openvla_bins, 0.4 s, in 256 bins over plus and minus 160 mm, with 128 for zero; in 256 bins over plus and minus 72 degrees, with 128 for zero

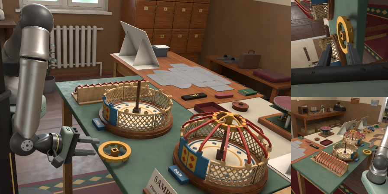R -175 168 962, 80 16 58, -35 91 24, 34. Base. Camera 596, 10 -91 -39

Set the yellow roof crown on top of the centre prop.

126 155 140 140 139 108 79 128 128 128
